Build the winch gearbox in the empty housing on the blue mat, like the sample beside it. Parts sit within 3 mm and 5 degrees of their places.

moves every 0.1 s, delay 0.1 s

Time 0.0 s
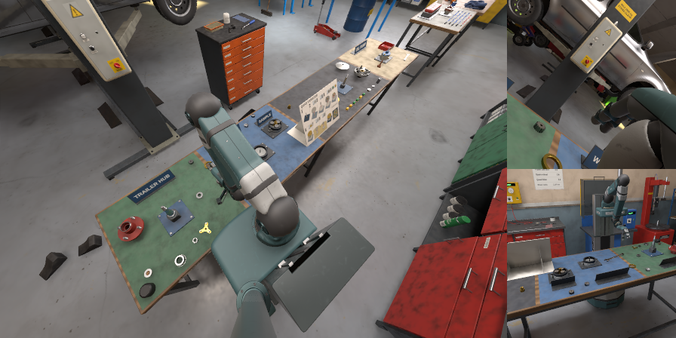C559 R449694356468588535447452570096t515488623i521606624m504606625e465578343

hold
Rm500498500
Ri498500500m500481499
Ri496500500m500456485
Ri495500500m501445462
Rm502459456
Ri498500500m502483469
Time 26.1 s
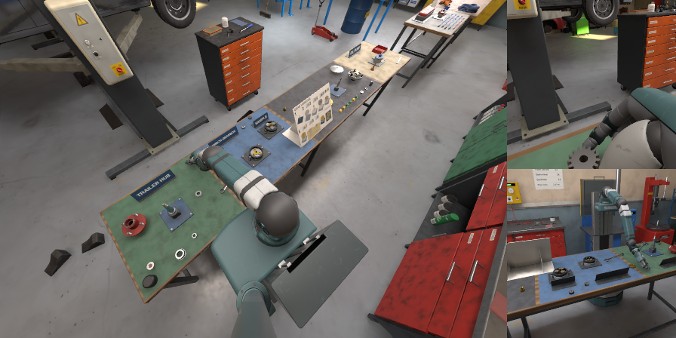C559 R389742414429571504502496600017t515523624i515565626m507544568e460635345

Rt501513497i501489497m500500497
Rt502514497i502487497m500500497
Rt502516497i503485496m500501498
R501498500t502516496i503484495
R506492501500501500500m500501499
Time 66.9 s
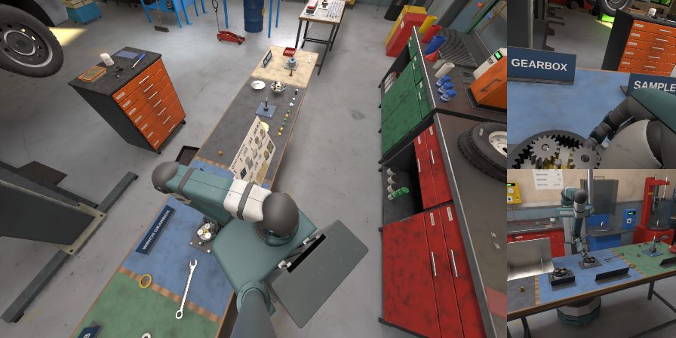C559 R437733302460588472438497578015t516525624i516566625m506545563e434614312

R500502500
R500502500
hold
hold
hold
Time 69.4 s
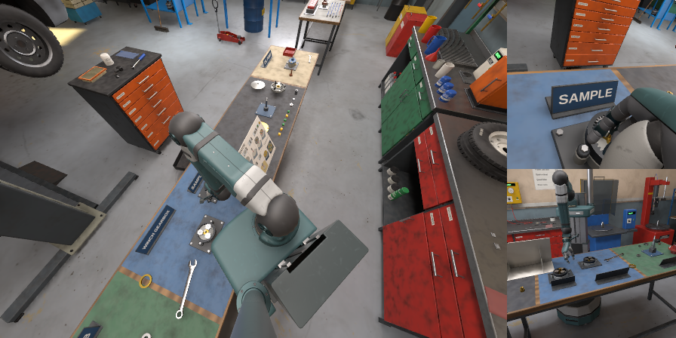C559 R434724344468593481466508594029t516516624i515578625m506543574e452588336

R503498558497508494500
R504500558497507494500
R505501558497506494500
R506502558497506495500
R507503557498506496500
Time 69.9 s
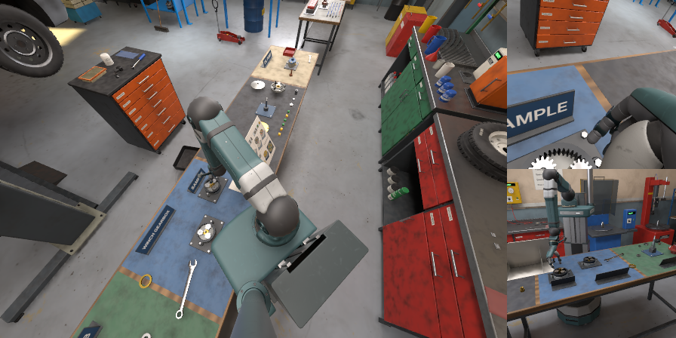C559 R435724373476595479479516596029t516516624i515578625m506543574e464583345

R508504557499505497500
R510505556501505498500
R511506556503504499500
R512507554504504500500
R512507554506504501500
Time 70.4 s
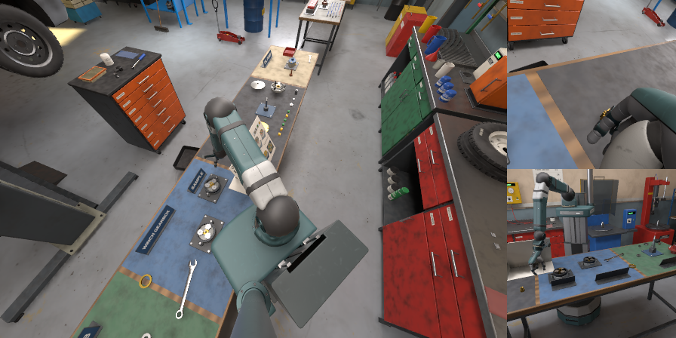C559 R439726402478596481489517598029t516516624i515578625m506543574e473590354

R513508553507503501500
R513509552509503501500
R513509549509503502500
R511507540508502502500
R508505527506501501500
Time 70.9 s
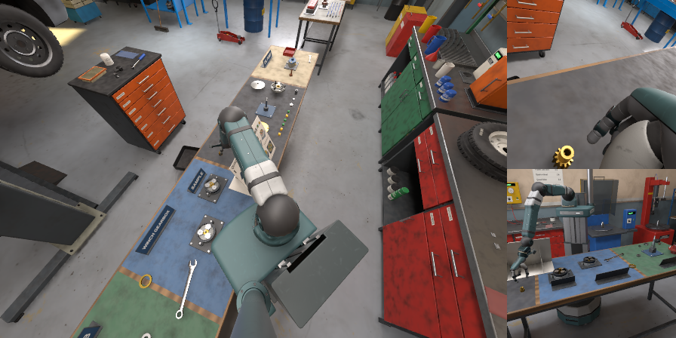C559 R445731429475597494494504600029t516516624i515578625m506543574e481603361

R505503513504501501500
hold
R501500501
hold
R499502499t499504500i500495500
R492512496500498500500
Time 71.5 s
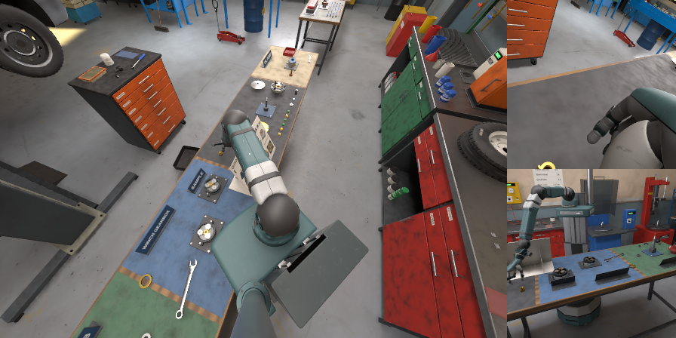C559 R446732435474597499495500600029t516516624i515578625m506543574e483608362

R486522493500497500500t500504500
R485525493500497500500t500503500i500496500
R488521496500498500500t500503500
R493513498t500503500i500496500
Rt500504500i500496500
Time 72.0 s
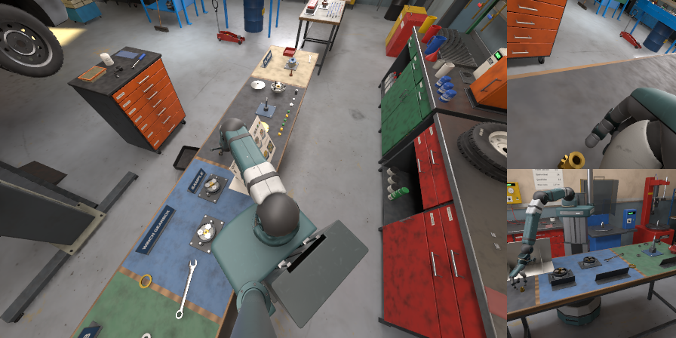C559 R441741432474597498491500600021t515521624i515572625m506543574e480617361

hold
Rt500504500i500496500
Rt500504500
Ri500496500
Rt500504500i500496500
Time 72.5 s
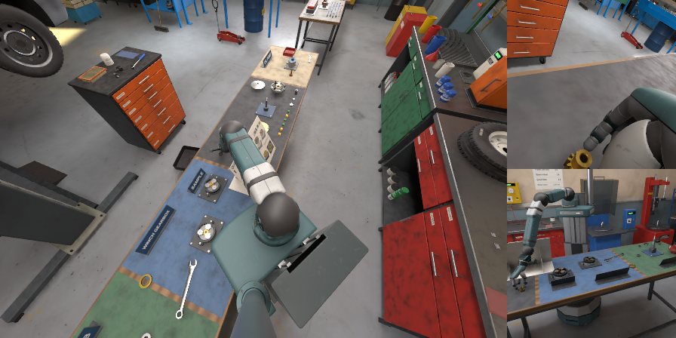C559 R440742432474597498491500600013t515527624i515566625m506543574e480619361

Rt500504500i500496500
Rt500504500i500496500
Rt500504500i500496500
Rt500499500i500498500
Rt500503499i500497499m500500499
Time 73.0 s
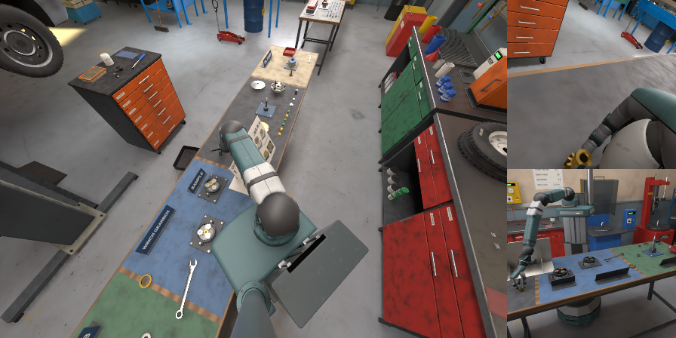C559 R440742432474597498491500600006t515531624i515562625m506543574e480619361

R500498500t500507498i501494498m500500497
R500496500t501511497i502491497
R500491500m500500497
R500488500i501491497m500500497
R500486500m500500497
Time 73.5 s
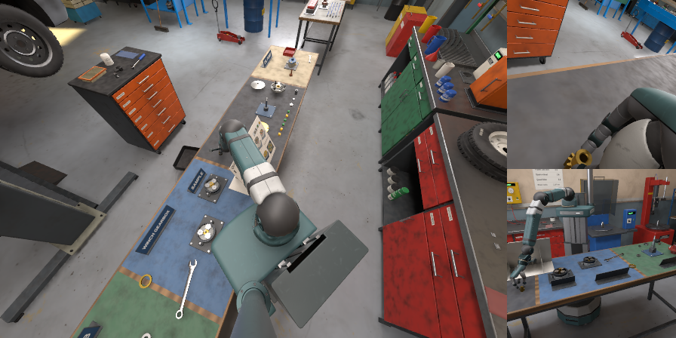C559 R440741432474597498491500600005t515532624i516560625m506543571e480617361

R500488500m500500497
R500491500m500500497
hold
Rm500500497
hold
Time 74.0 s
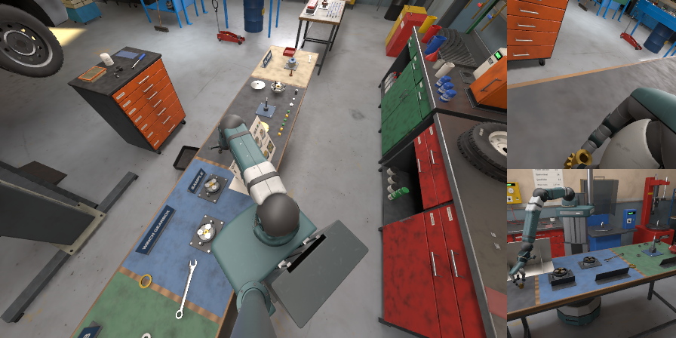C559 R440736432474597498491500600005t515532624i516560625m507544567e479612361

R499499499m500500497
R499493492499499500500
R498486482499498499500
R496483467498497499500m500501499
R494484454497496499500
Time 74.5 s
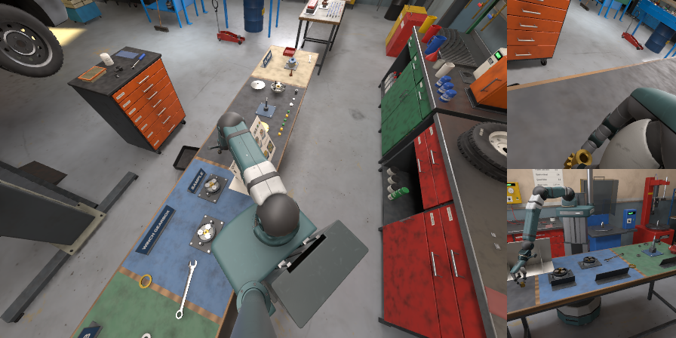C559 R440733428475597497490501599005t515532624i516560625m507544563e479608360

R493485447497495499500
R493485445497494499500
R494486445498494499500
R494486444498493499500
R494487443499493499500
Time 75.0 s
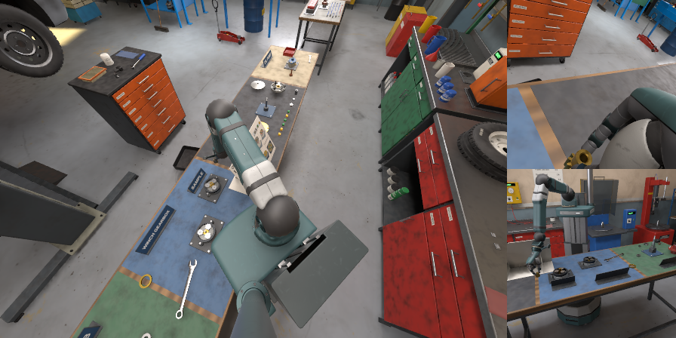C559 R437725402477597491481505598005t515532624i516560625m507545563e473590354

R495488443499493500500
R496489443500492501500
R496490443500492501500
R496493442500491501500
R496495443501491501500
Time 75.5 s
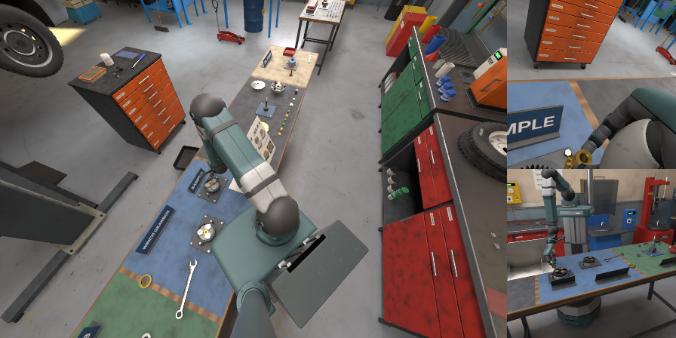C559 R435719373478597488468504595005t515532624i516560625m507545563e466580345

R497497442501490501500
R498499442500489501500
R498501442500488501500
R498503442500488501500
R498504442500487501500
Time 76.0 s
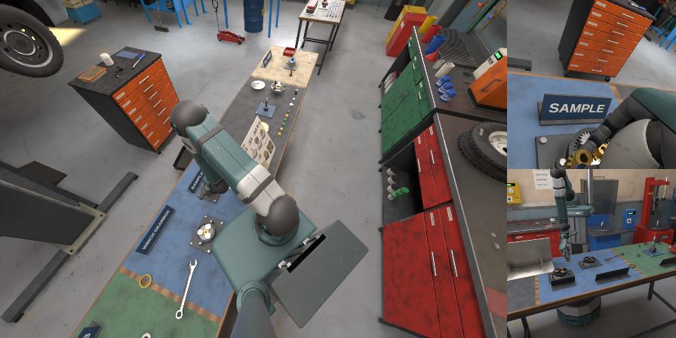C559 R435717344479597486451502587005t515532624i516560625m507545563e456579334

R498506441500486501500
R498506441500484501500
R499506441500484501500
R499506443500483501500
R499508446500483501500
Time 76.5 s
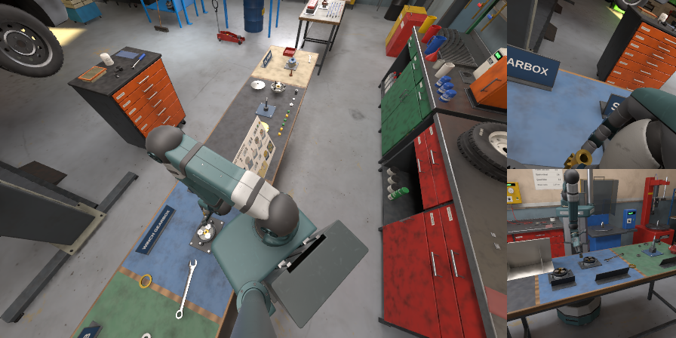C559 R435720314482596481430500571005t515532624i516560625m507545563e442586318

R499511460499488501500
R499512475499493501500
R499508488
R500503495500498500500
hold
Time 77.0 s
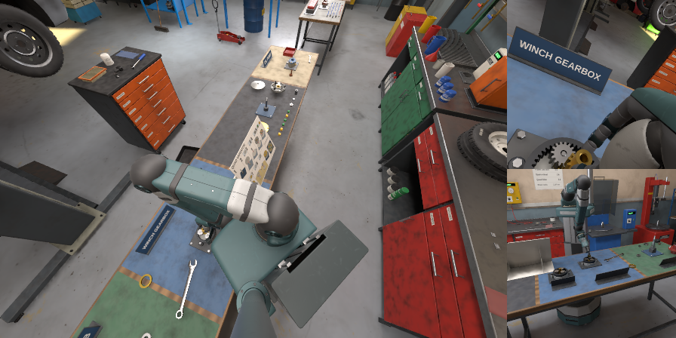C559 R434725296484596478417500556005t515532624i516560625m507545563e434595304

R500500500500500500500
hold
R499502501500499499500
R499504500501498499500
R500505500501498499500
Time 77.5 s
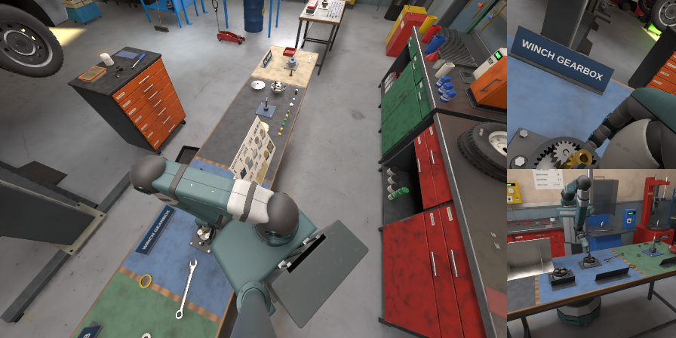C559 R434725296485596478417500556005t515532624i516560625m507545563e434595303

R500505500
R500504501
R500503501
R501502500498503502500
R501502500496506503500
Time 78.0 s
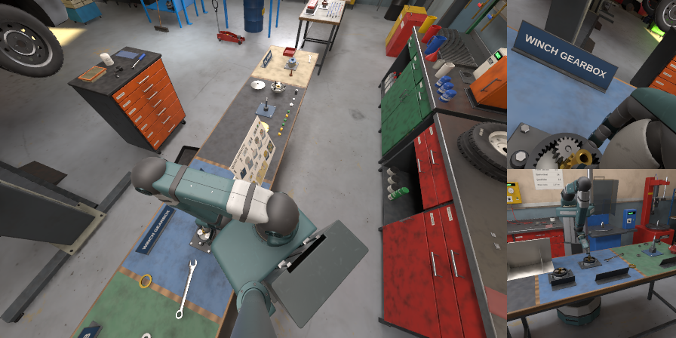C559 R434728296486597479416500554005t515532624i516560625m507545563e433597303

R501502501497505502500
R500502501
R500502500499501501500
R501502500
R501503500
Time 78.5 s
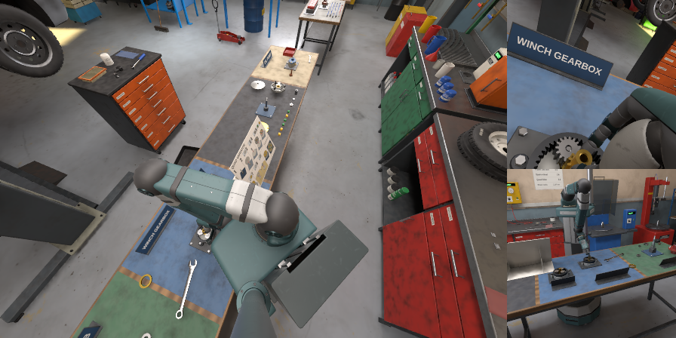C559 R434729296482595476419500559005t515532624i516560625m507545563e433600304

R500503500500500500500
hold
hold
hold
R500500500502497498500
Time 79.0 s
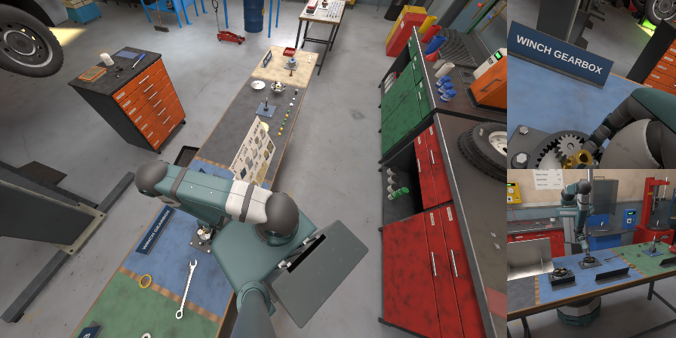C559 R434730296482595476420500560005t515532624i516560625m507545563e433601304

R500501500504494497500
R499502499505492497500
R499503499506492497500
R499502499506490496500
R499502499507489496500
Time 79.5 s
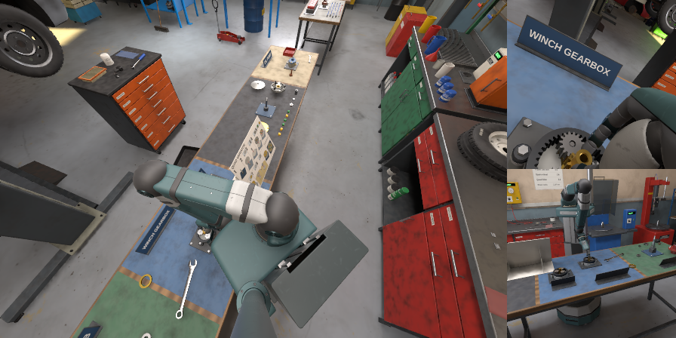C559 R434731296488597481414500551005t516532624i516560625m507545563e433600303

R499502499507488497500
R499502499507489497500
R499501499504493498500
hold
hold
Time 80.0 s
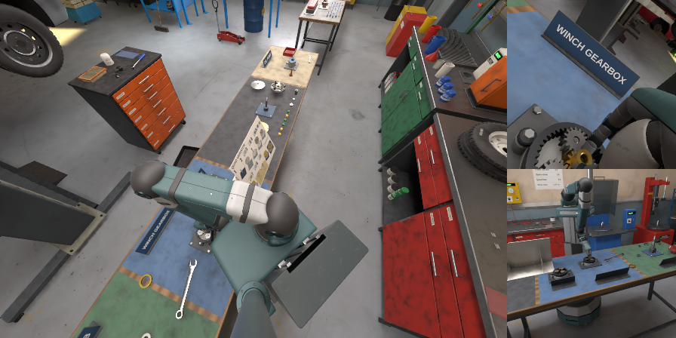C559 R434732296496600491406500535005t516532624i516560625m507545563e432598302

R501499500500500500500
R501500500t500507498i501493498
Rt500502499i500498499
R500501500t500499500i500501500
Rt500497500i500503500
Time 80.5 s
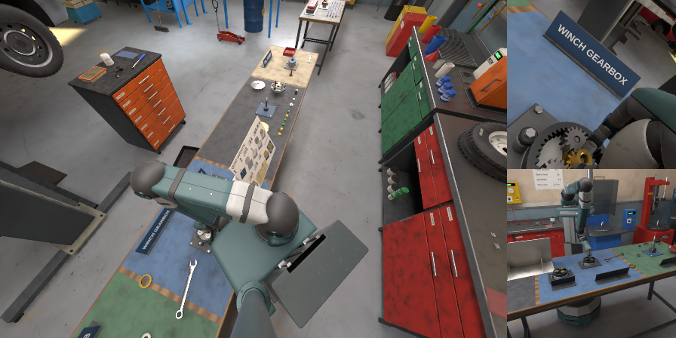C559 R434732296496600491406500534006t516532624i516561625m507545563e432598302

Rt500495500i500505500
Rt500494500i500506500m500499505
Rt500496500m500499504
Rm500500506
Rm500500506
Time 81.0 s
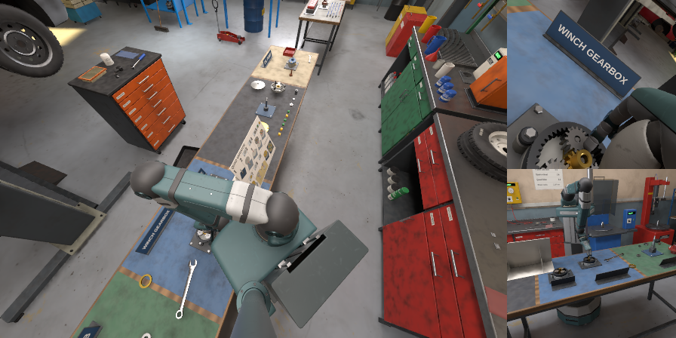C559 R434733296497600491406500534015t516526624i515567625m507544566e432598301

R500498501t500493500i500507500m500500503
R501491501t500488500i500512500m500500502
R501483502m500500502
R503473507500503500500m500500503
R505466513500505500500
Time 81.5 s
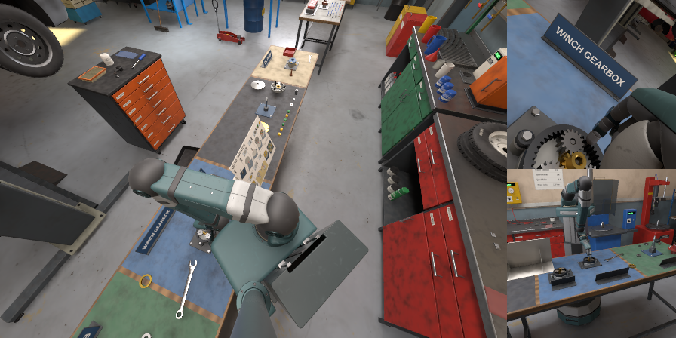C559 R434729296497600491406500535030t515516624i515578625m507544572e433594302

R507463518500507500500
R507465519500507500500
R505473515500505500500
R504483510500503499500
R502492505500502500500
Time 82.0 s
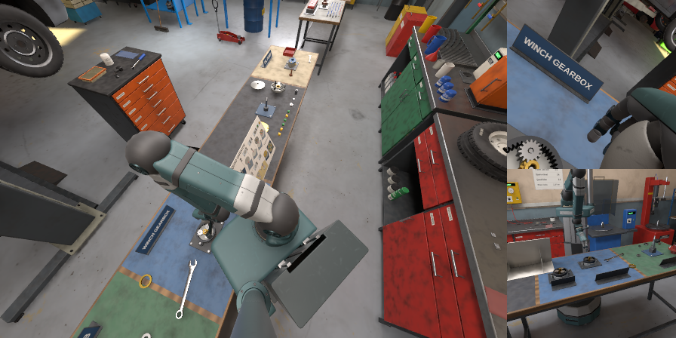C559 R437712304495600491410500544033t515513624i515580625m507544574e442575308

R501497502500501500500
hold
hold
hold
hold
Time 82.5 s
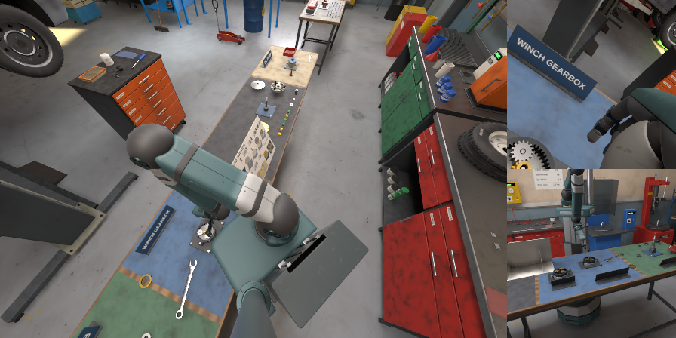C559 R437709305496600491411500546033t515513624i515580625m507544574e444573308

hold
hold
hold
hold
hold
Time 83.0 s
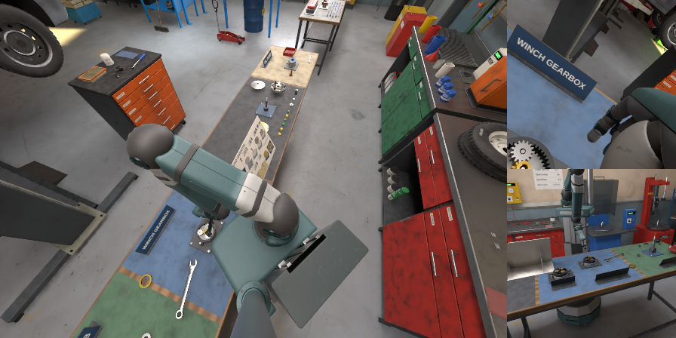C559 R437710305496600491411500546033t515513624i515580625m507544574e444573308

done
